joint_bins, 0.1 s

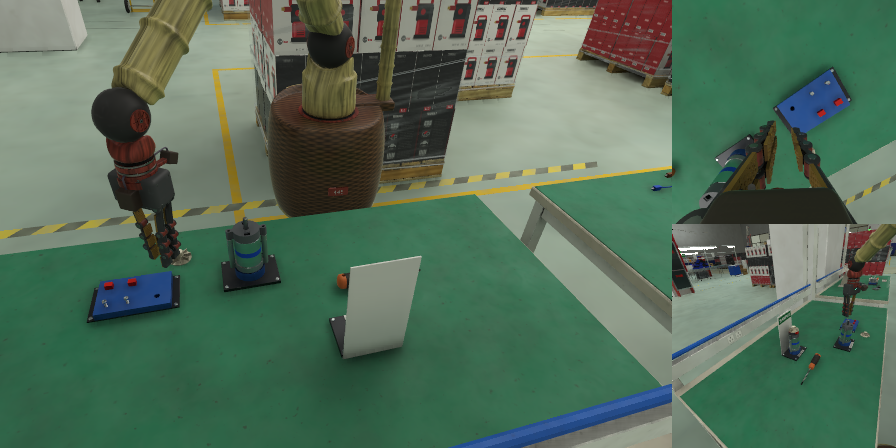R joints 40 34 25 70 0 51 -11, 555 -440 129, -1 1 -100, -49 -87 0, 24. Torso joints 244. Base. Camera 1233 -266 677, -77 20 -60, 22 98 4

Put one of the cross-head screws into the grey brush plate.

131 139 124 117 128 132 107 36 128 128 128 128
